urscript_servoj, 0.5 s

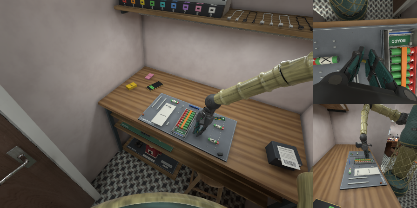R joints 115 41 23 104 -53 -38 -98, 654 -305 38, -15 21 -97, 82 57 0, 15. Torso joints 794. Base. Camera 133 -7 797, 72 -5 -69, -7 -100 0
servoj([2.0069, 0.7087, 0.4039, 1.8187, -0.9312, -0.6641, -1.7041])
rq_move(221)
set_torso([0.794])
set_base([0.000, 0.000, 0.0000])

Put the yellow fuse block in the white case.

servoj([2.0765, 0.7608, 0.4295, 1.8082, -0.9225, -0.7930, -1.8090])
rq_move(238)
set_base([0.000, 0.000, -0.0003])
